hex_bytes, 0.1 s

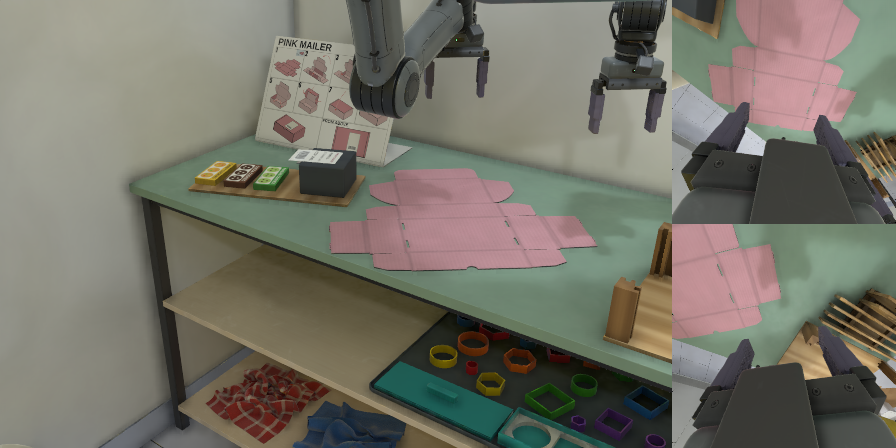R 523 425 1266, 0 100 0, 100 0 2, 94. L 234 399 1422, 0 100 0, 100 0 2, 94. Base. Camera 686, -1 44 90, 100 2 0

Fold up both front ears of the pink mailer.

7E77C389A8008008006CF75C7698A38008008006CF800800800
